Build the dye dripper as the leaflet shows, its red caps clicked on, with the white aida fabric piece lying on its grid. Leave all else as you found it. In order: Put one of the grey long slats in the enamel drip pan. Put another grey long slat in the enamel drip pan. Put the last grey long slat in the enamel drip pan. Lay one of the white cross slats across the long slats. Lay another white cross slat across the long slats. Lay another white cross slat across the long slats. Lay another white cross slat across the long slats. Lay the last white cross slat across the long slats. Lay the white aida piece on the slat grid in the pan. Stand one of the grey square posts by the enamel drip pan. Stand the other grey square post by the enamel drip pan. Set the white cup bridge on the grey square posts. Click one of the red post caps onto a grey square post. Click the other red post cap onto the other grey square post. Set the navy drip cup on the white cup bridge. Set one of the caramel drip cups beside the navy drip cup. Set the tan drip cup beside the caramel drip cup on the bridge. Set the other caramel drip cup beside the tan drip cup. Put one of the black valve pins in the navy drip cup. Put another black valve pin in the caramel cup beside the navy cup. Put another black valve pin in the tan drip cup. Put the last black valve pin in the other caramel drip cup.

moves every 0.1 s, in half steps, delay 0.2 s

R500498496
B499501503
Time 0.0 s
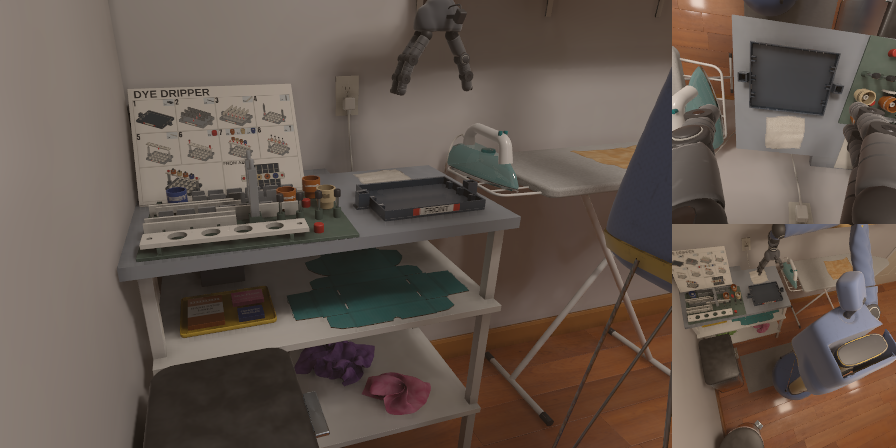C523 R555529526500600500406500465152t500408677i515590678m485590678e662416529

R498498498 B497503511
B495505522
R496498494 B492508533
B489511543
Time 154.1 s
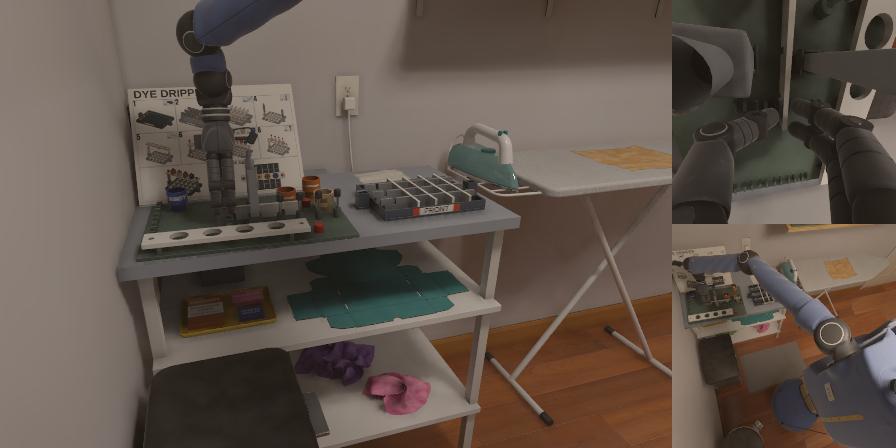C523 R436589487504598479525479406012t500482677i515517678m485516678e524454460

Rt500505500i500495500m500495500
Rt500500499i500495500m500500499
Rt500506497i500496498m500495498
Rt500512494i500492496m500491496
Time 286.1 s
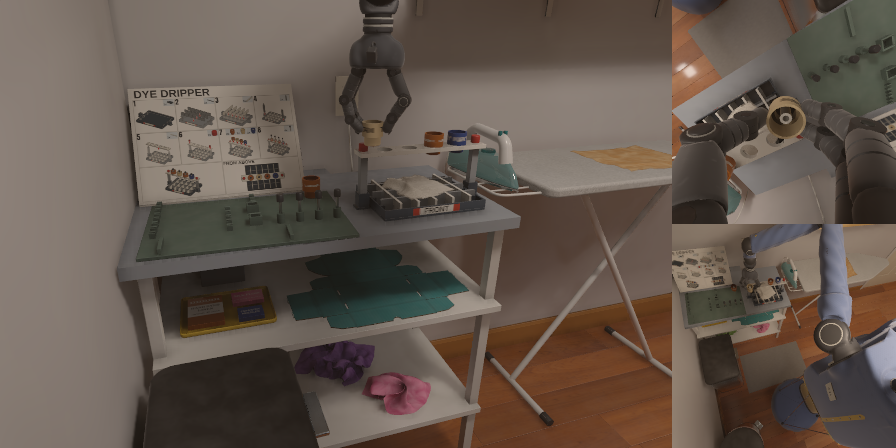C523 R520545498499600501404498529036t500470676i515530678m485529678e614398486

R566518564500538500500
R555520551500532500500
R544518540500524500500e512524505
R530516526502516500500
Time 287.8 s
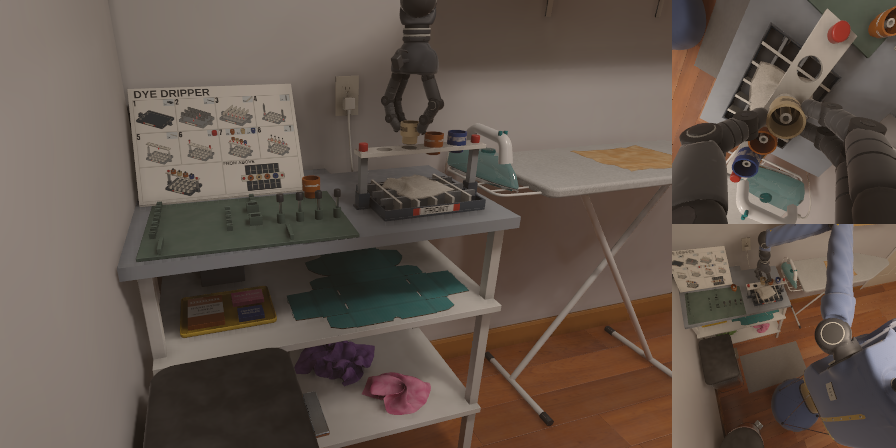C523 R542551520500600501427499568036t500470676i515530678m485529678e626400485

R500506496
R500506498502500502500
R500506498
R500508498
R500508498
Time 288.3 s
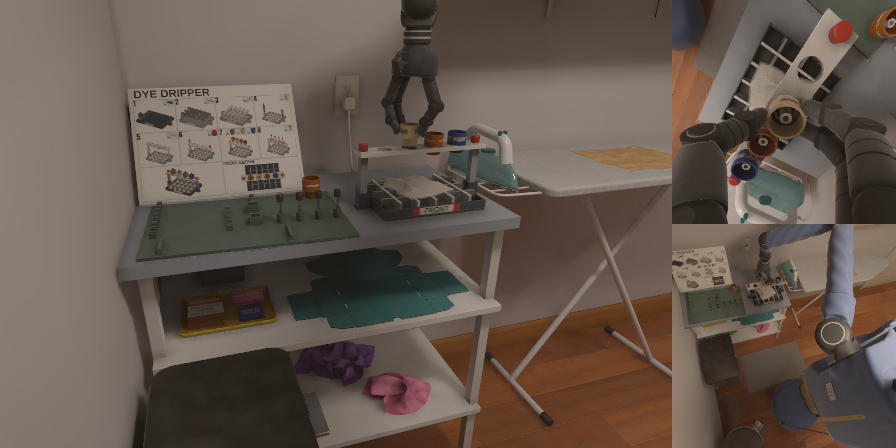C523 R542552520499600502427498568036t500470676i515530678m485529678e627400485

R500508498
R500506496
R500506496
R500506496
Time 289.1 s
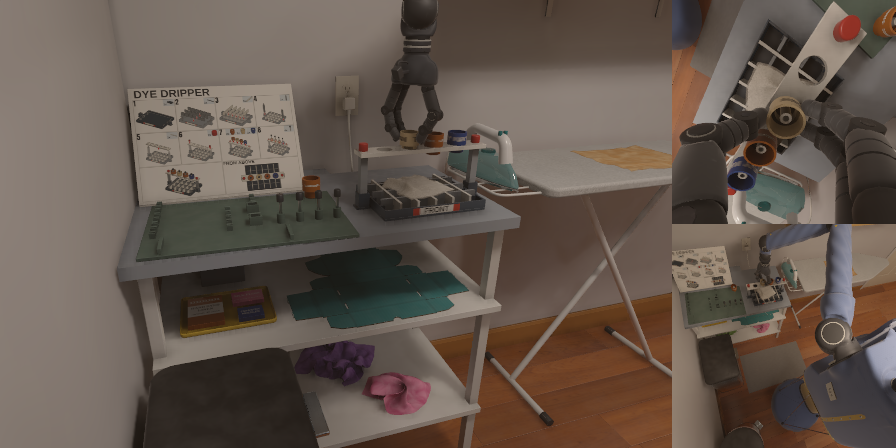C523 R542557520499600502427498568036t500470676i515530678m485529678e625402486

R500500496
hold
hold
Rt500506499i500495499m500496499
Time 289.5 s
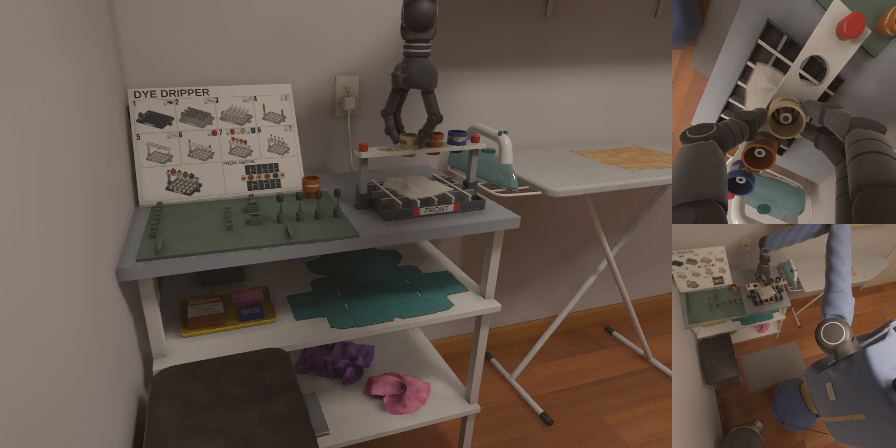C523 R542558520499600502427498568036t500470676i515530678m485529678e625403486

Rt500501500i500499500m500499500
Rt500498500i500502500m500501500
Rt500497500i500503500m500503500
Rt500496500i500504500m500504500
Rt500494500i500506500m500507500
Ri500504500m500504500
Rm500503500
hold
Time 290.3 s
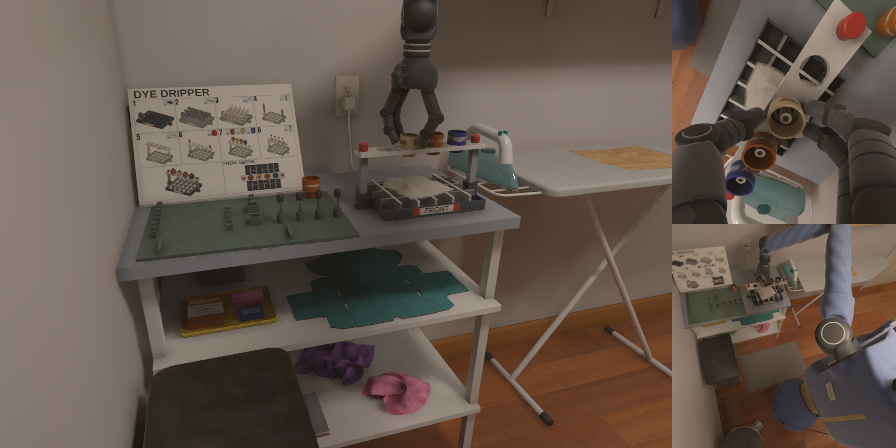C523 R542558520499600502427498568048t500464677i515535678m485535678e625403486

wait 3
R500486498
R500470498
R492454498
R478442499
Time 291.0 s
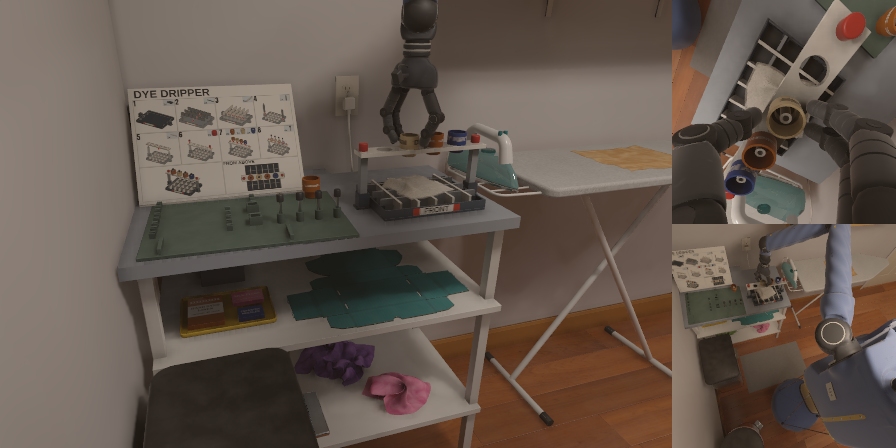C523 R542557520499600502427498568052t500462677i515536678m485537678e625403486

R454446501
R426464504500502498500
R404486508e415532513
R398502510e407544513
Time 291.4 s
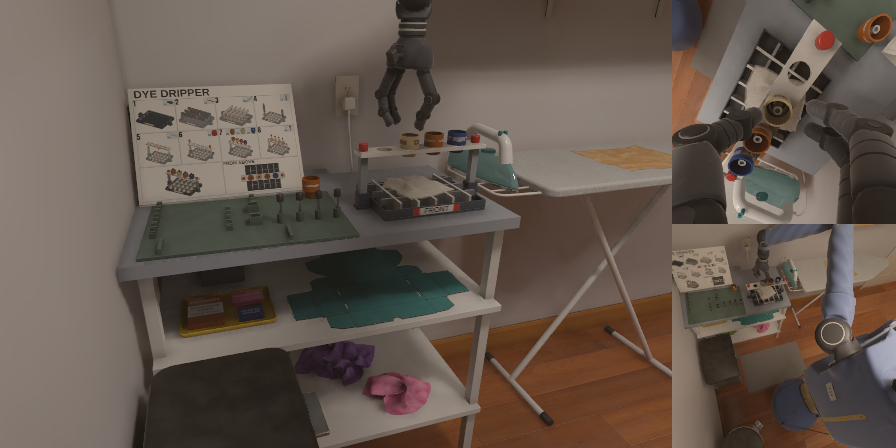C523 R537547520499600502427497568052t500462677i515536678m485537678e624398485

R398512508500502500500
R402514506500502500500
R408522505
R414536505
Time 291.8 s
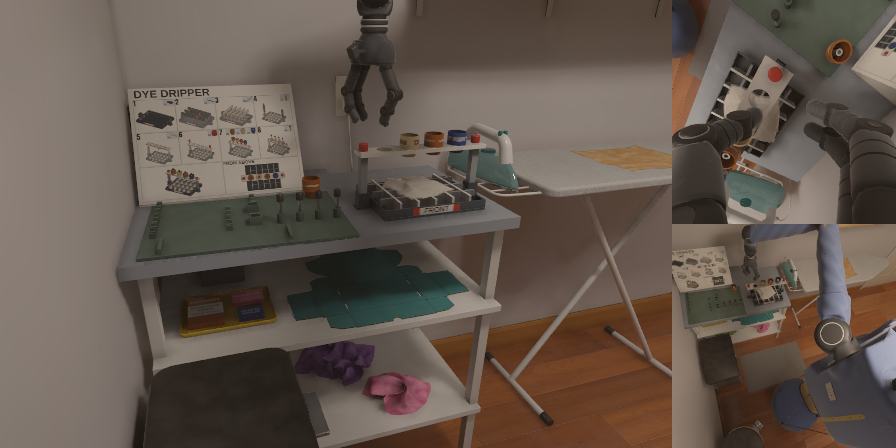C523 R516547523500600501428499569052t500462677i515536678m485537678e607405488

R422552504502502500500
R434568504
R446576505
R454576505
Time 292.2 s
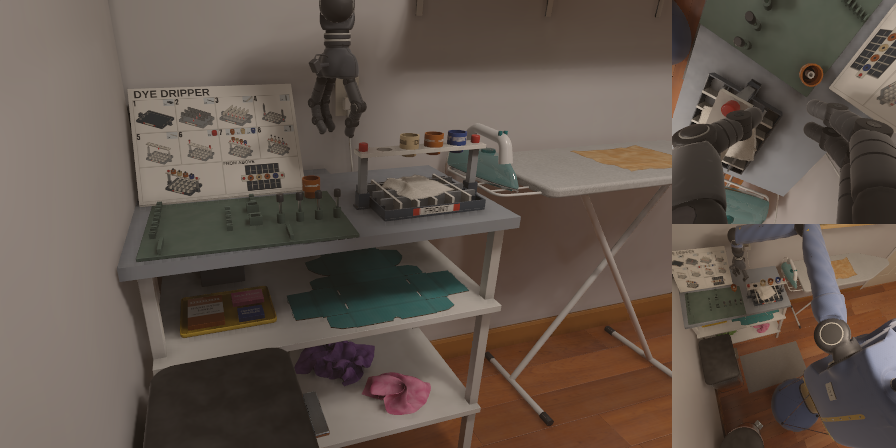C523 R497555525501600501428500570052t500462677i515536678m485537678e587415487

R462570502
R472558502
R482542503
R490528501
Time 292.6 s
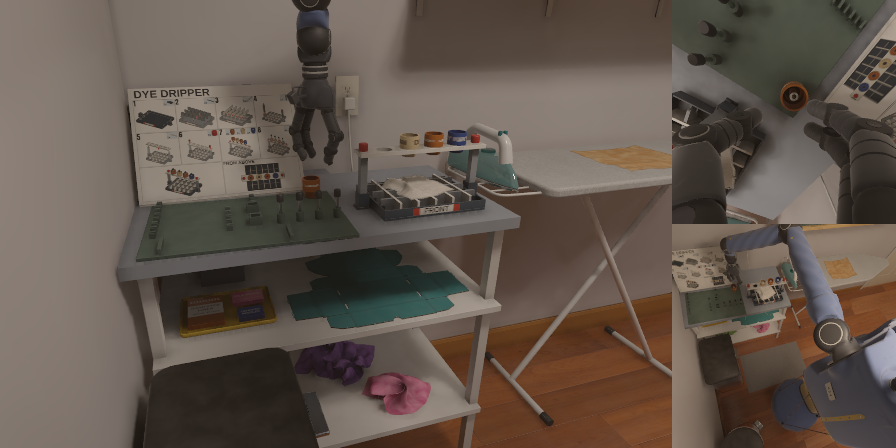C523 R486572526501600500428500570052t500462677i515536678m485537678e571425485

R496514498
hold
R504498500
hold
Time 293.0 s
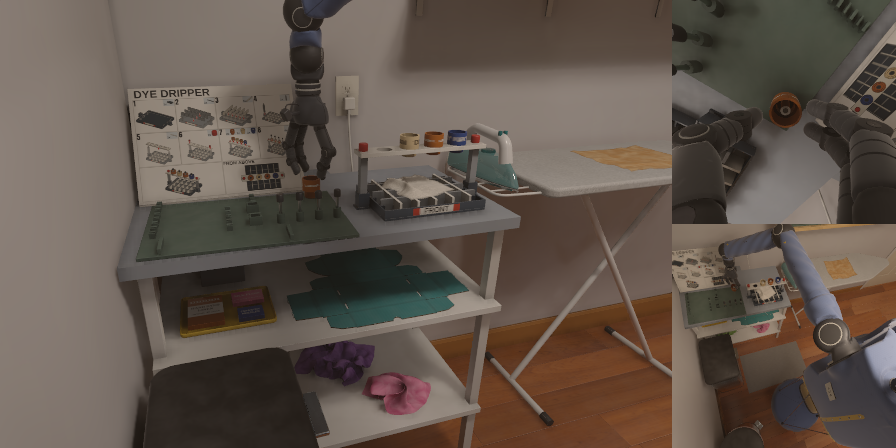C523 R482580526501600501428500570052t500462677i515536678m485537678e565429483

R502496498
hold
hold
R506496500
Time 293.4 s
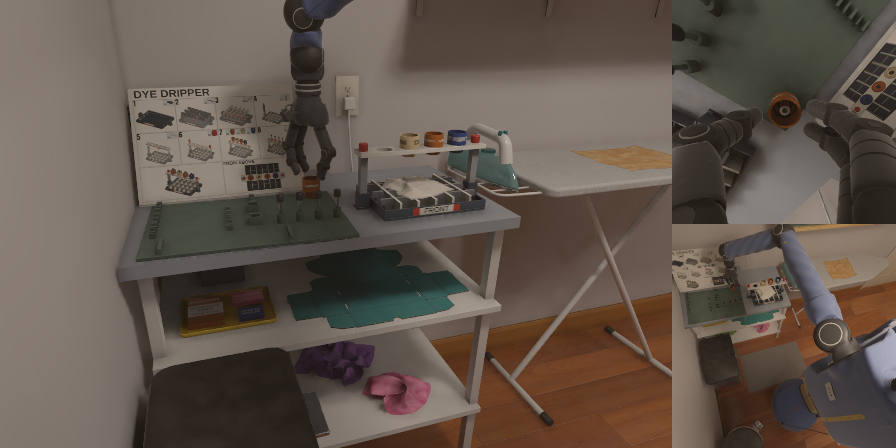C523 R482580526500600501428499570052t500462677i515536678m485537678e565429483

hold
hold
hold
R504504498500502500500
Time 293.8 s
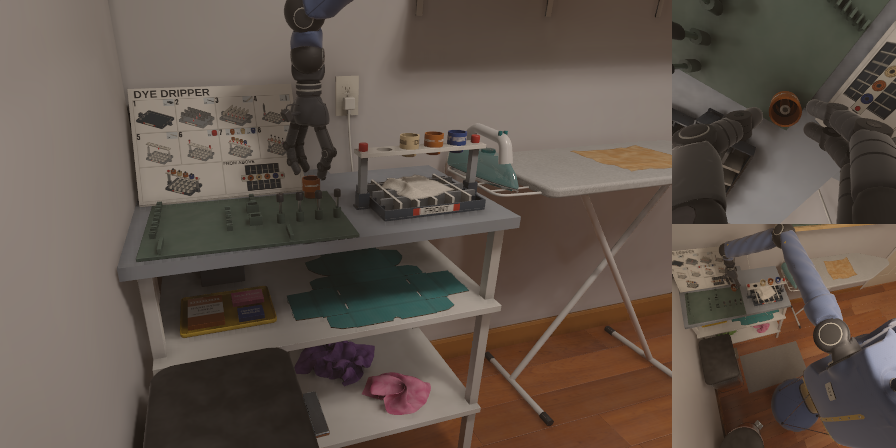C523 R483580526500600501428499570052t500462677i515536678m485537678e565429483

R504514498
R504524498
R504528498500500502500
R504520498
R504508500
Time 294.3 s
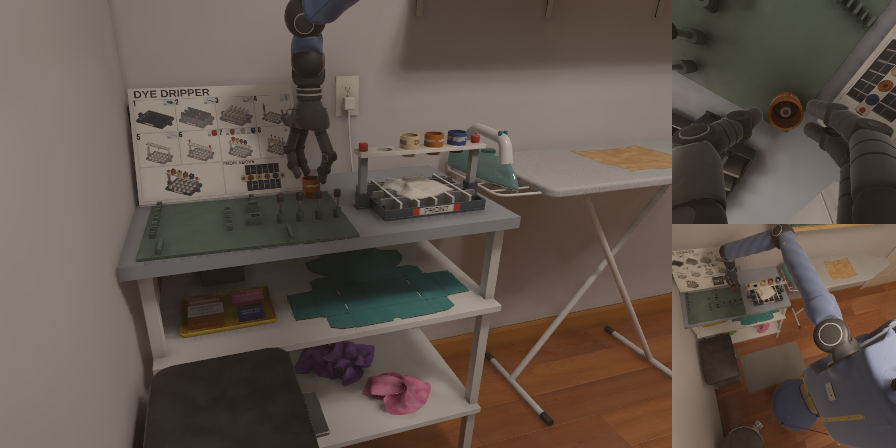C523 R483583526500600501429499570052t500462677i515536678m485537678e563430483

R504500498
hold
hold
hold
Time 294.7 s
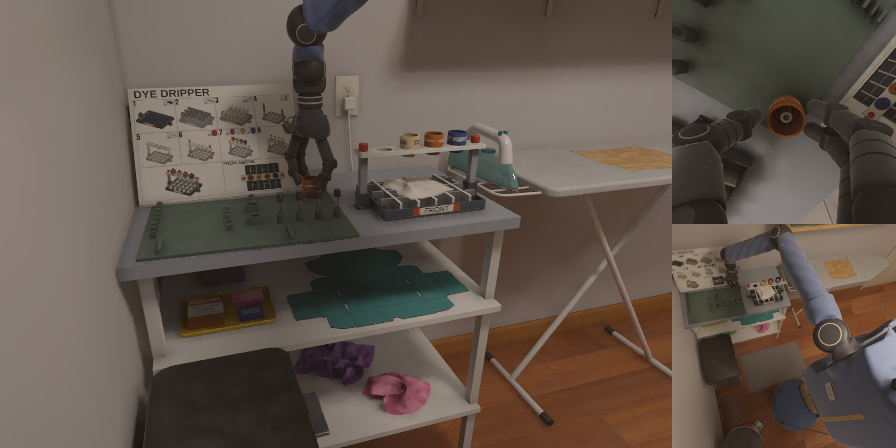C523 R483587526500600501429499570052t500462677i515536678m485537678e562431482

Rt500505500i500495500m500496500
Ri500494500m500495500
Rt500505500
Rt500505500i500494500m500495500
Rt500505500i500494500m500496500
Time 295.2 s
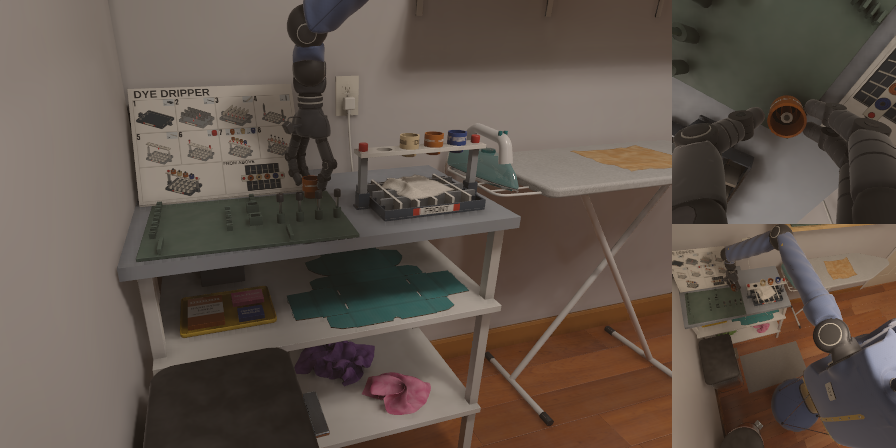C523 R483587526500600501429499570045t500465677i515533678m485534678e562431482

Rt500506500i500494500m500496501
Rt500503499i500498499m500499500
Rt500507498i500495498m500496499
Rt500511496i500491497m500492497
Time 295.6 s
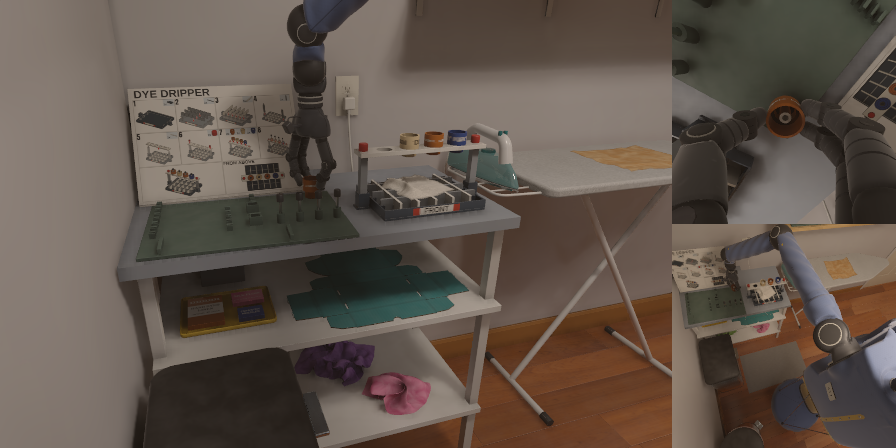C523 R483587526500600501429499570038t500469677i515529679m485530679e562431482

Rt500512496i500489497m500491497
Rt500513496i500489497m500491498
hold
R502494500m500491498
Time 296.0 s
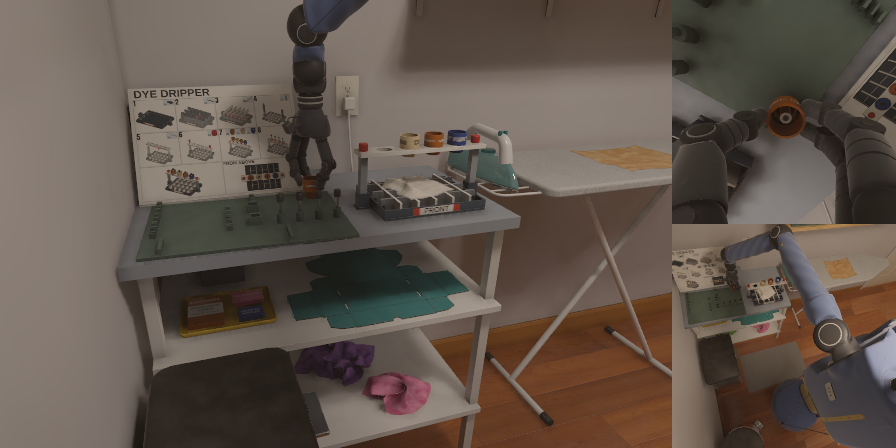C523 R483587526500600501429499570036t500470676i515529678m485530678e562431482

R504484500
R506472498
R512456495
R520440493e527488508
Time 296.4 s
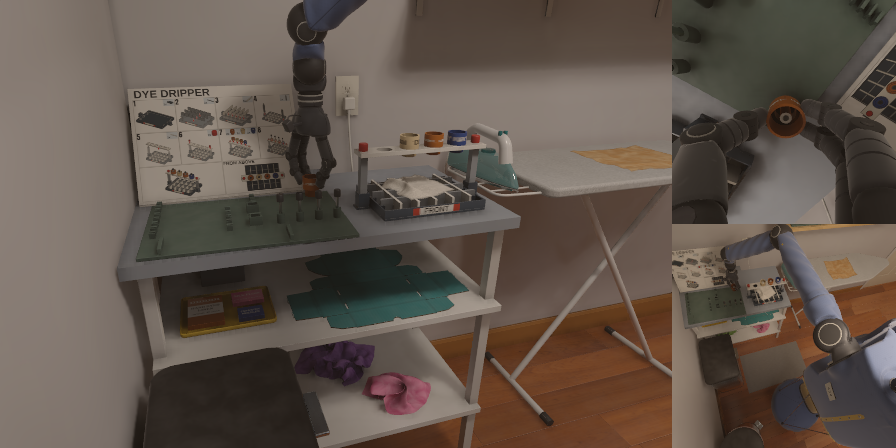C523 R483585526500600501429499570036t500470676i515529678m485530678e563431482

R530422492
R537412490
R545406487
R549402485
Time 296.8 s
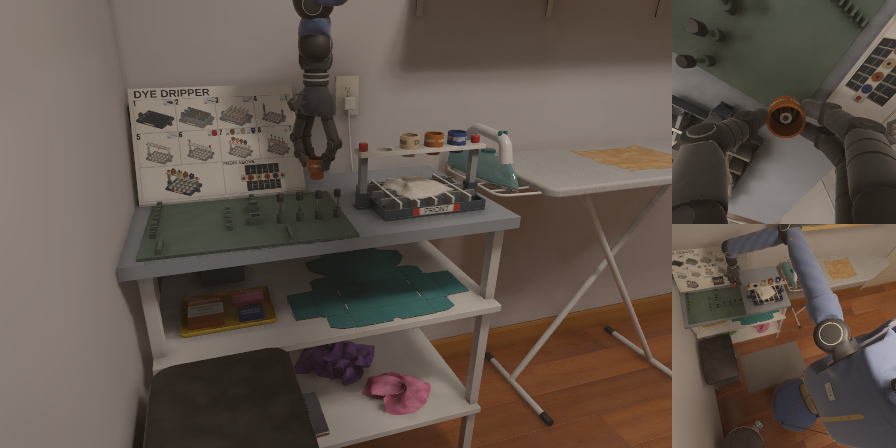C523 R487571525499600502429498570036t500470676i515529678m485530678e573425485

R553402485498498498500
R557408485e560464505
R571426480498498498500e566466502
R587448477e572466500
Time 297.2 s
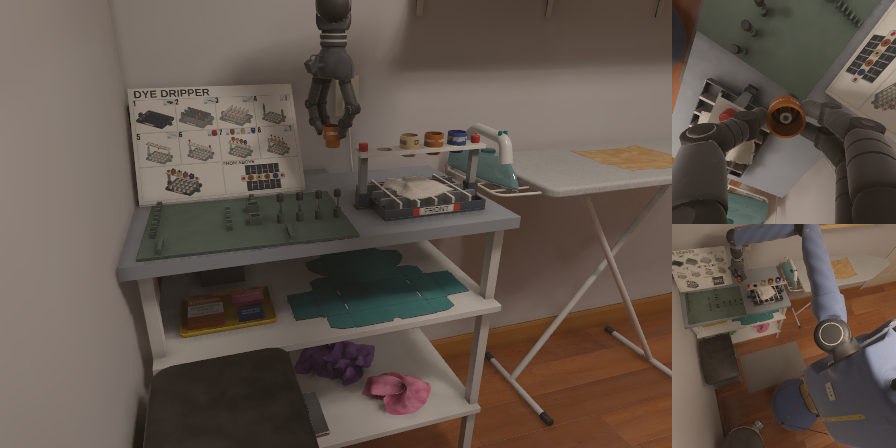C523 R498551522499600502428498570036t500470676i515529678m485530678e589413488

R597480476498498498500e568472498
R595504476e560484499
R575522480498498498500e540492498
R555532485e518500499
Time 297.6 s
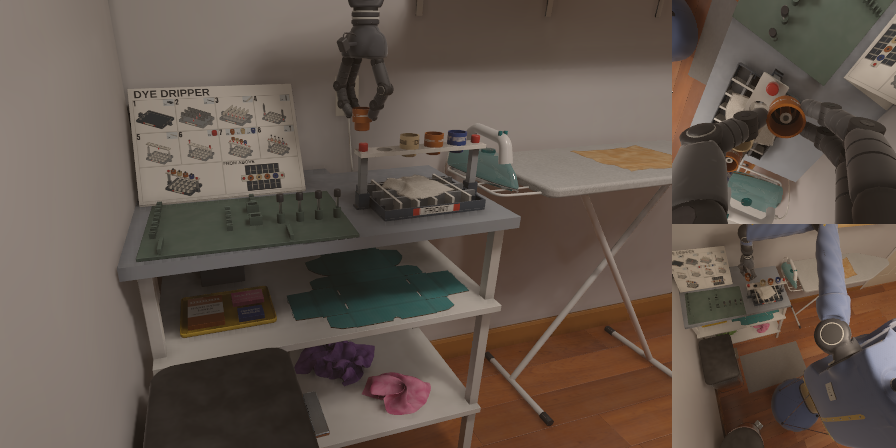C523 R517543518500600502427498569036t500470676i515529678m485530678e608404487

R533532488e502510502
R518522493
R508510496
hold
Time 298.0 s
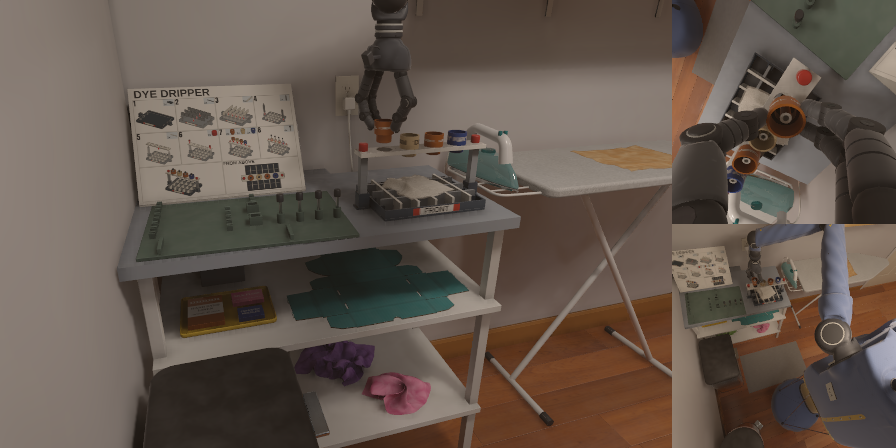C523 R527549515500600501427499568036t500470676i515529678m485530678e616403487

hold
hold
hold
hold
R498498498
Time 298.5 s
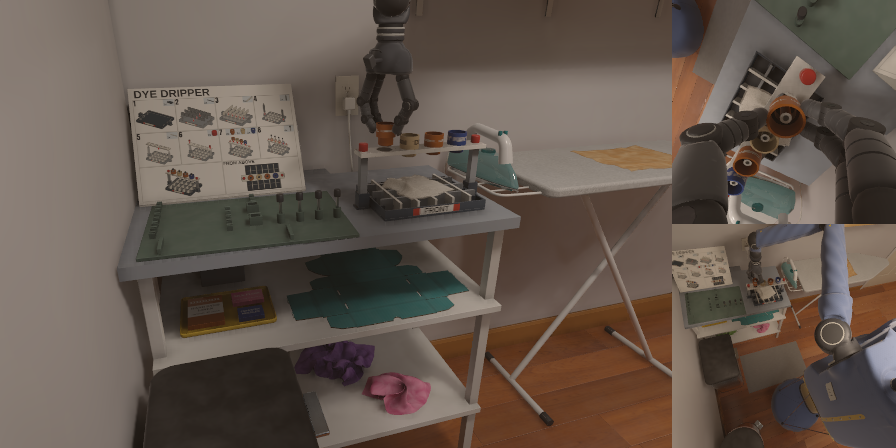C523 R528550515500600501427499568036t500470676i515529678m485530678e617403487

hold
hold
R500498498
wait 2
R500498496
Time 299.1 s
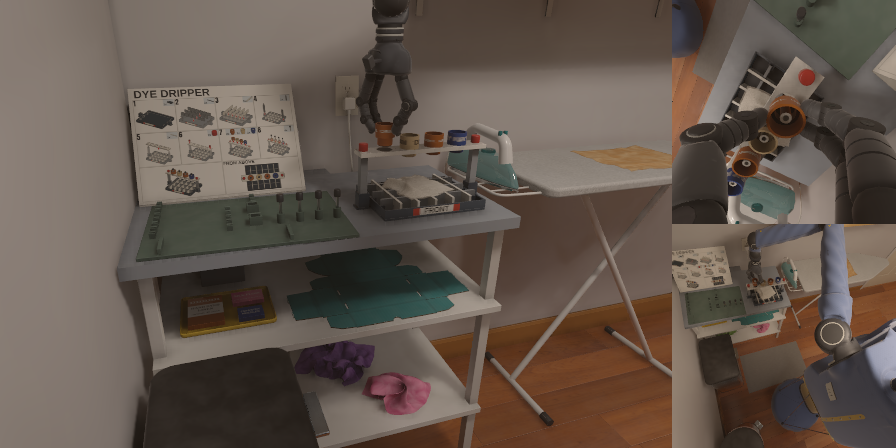C523 R527550515500600501427499568036t500470676i515529678m485530678e616404487

R500502496502498502500
R500506496
R502506498502500500500
R500506498
R500508498502500500500
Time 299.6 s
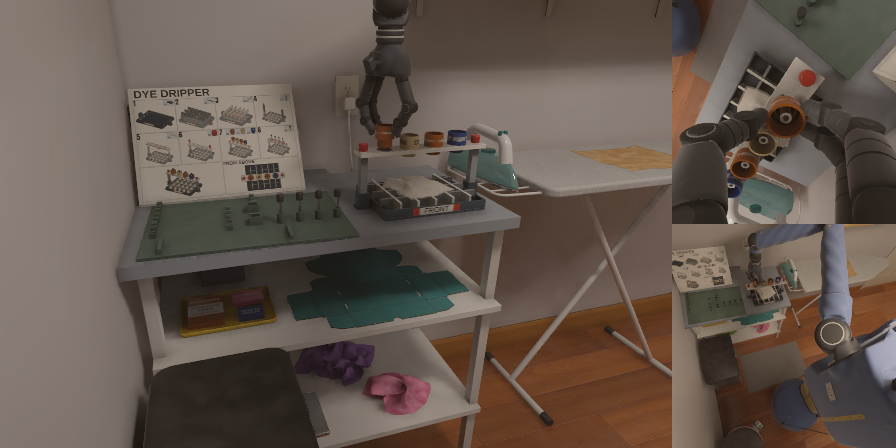C523 R527552515500600502426498568036t500470676i515529678m485530678e616404487

R500508496
R502508496
R502508498
R500508498
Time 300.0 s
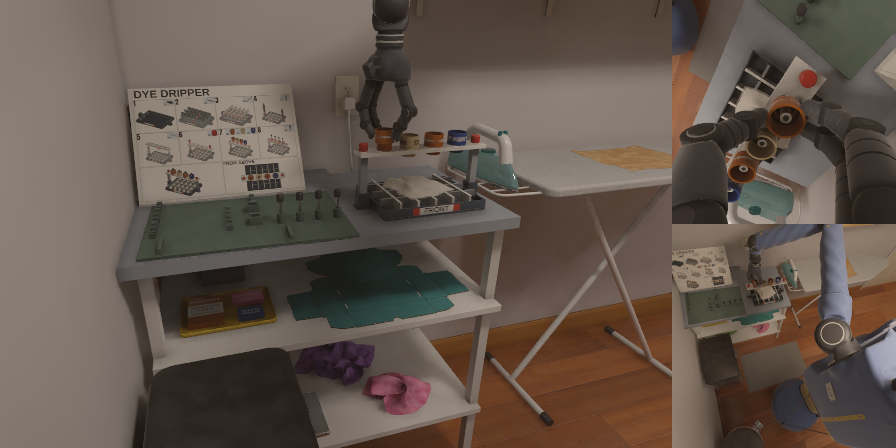C523 R527554515500600503426498568036t500470676i515529678m485530678e615405487

R500506498
R500506498
R500506496
R500508496
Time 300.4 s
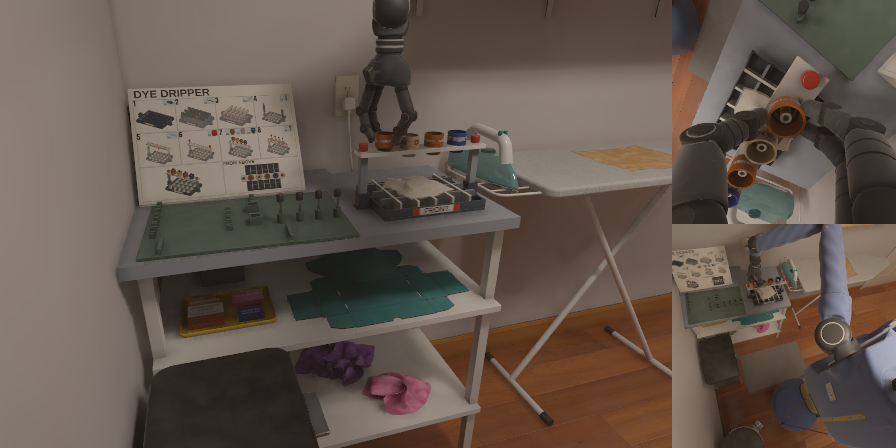C523 R527556515500600503426498568036t500470676i515529678m485530678e614405488

R502506498
hold
hold
hold
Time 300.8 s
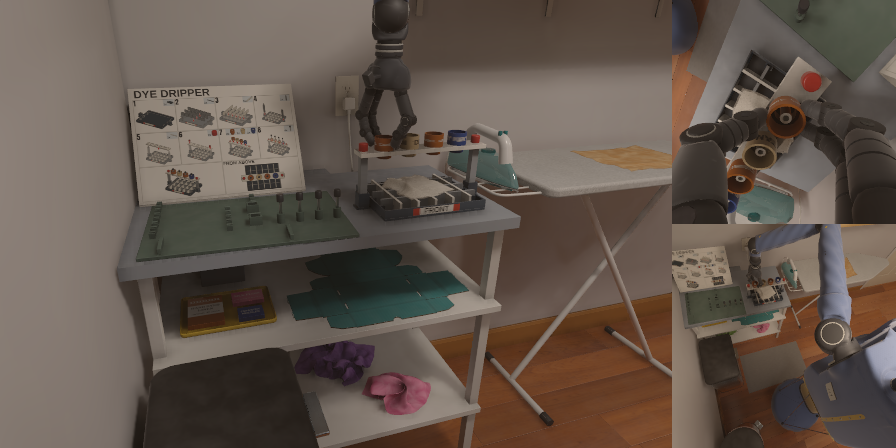C523 R527558515500600503426498568036t500470676i515529678m485530678e613406488

Rt500506499i500494499m500495499
Rt500499500i500499500m500499500
Rt500498500i500502500m500502500
Rt500498500i500503500m500503500
Rt500497500i500504500m500504500
Rt500495500i500505500m500505500
R500496496t500496500m500503500
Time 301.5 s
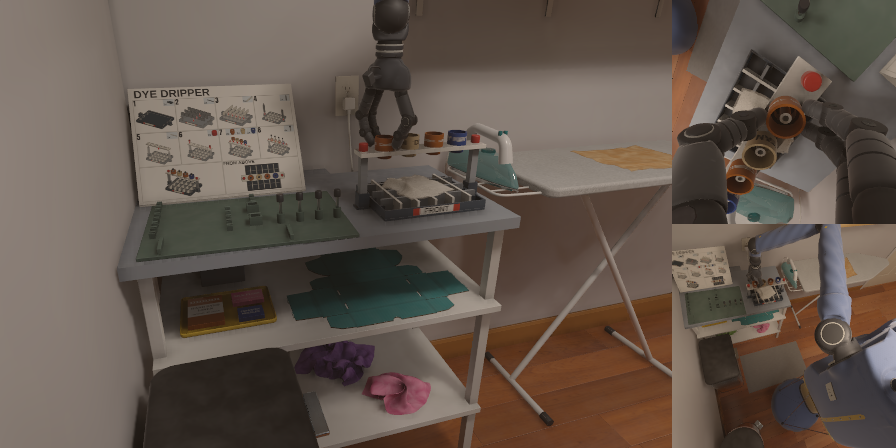C523 R527558515500600503426498568041t500468677i515531678m485532678e613406488

Ri500502500
hold
hold
hold
hold
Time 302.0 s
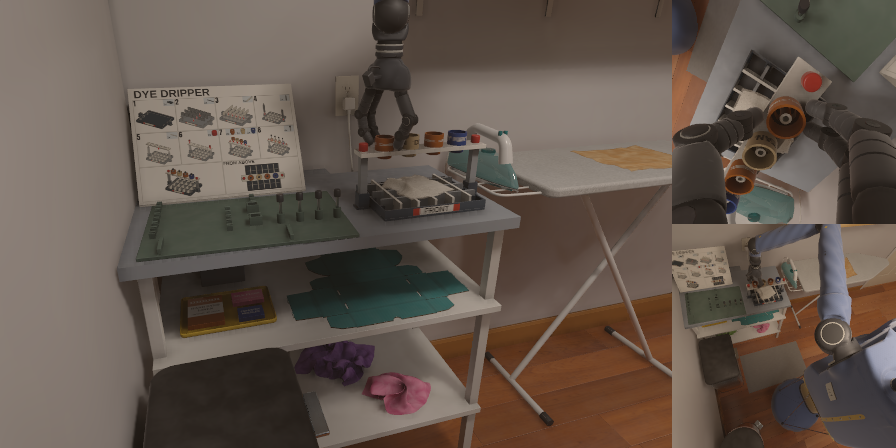C523 R527558515500600503426498568049t500463677i515535678m485535678e613406488

R500486498
R500468498
R492450492
R473440482502500498500
R450454469504502496500e460508502
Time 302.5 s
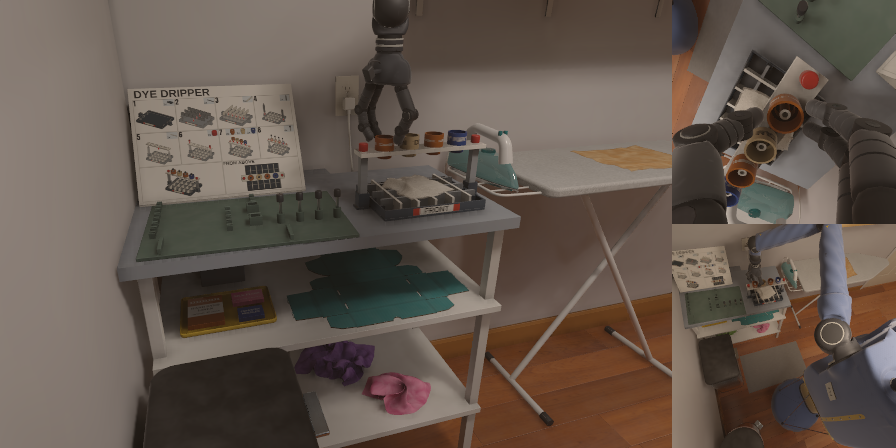C523 R527554515500600503426498568049t500463677i515535678m485535678e614405487

R423484456504502496500e428530506
R407514447506502494500e400540506
R405536447506502494500e386550503
R409546449506500494500e388556498
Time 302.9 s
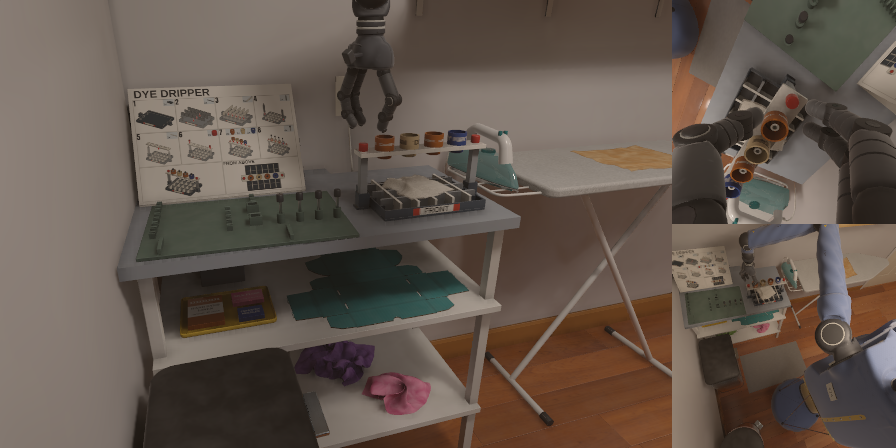C523 R514547508502600506427498568049t500463677i515535678m485535678e609405487

R415546449508500494500
R417546449508502496500
R415546447508502496500
R419544451506500496500
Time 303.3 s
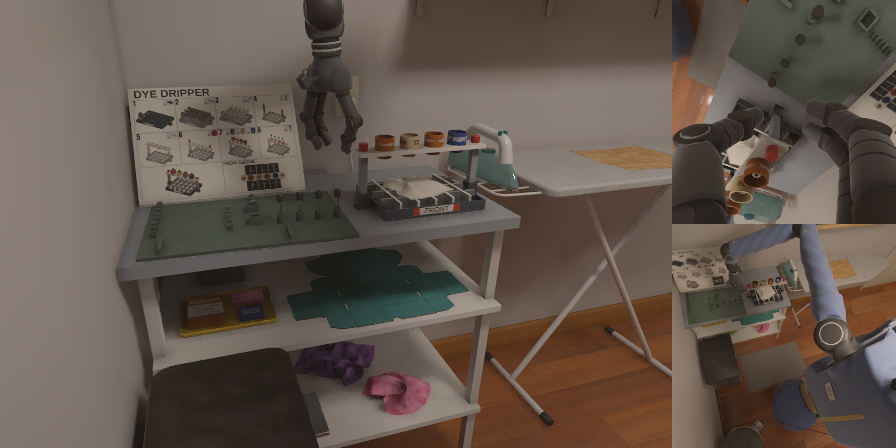C523 R495558498507599510428498569049t500463677i515535678m485535678e587415487

R421546452506500496500
R432544460506502498500
R446538467506502498500
R463528478
